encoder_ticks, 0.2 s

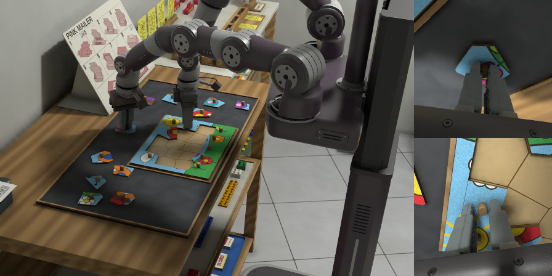R joints -14 40 46 74 0 20 -12, 436 -97 32, -1 0 -100, -44 90 0, 20. L joints -19 89 -6 46 5 44 -30, 610 -13 30, 10 -10 -99, 71 71 0, 10. Torso joints 760. Base. Camera -156 1605 1041, 25 -82 -51, -95 -32 4
1890,2505,2572,2893,2045,2274,1910,20,1833,3060,1975,2569,2104,2551,1712,10,760,0,0,2048

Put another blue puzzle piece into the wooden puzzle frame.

1891,2490,2573,2904,2046,2278,1909,20,1833,3035,1979,2592,2105,2548,1712,0,760,0,0,2048
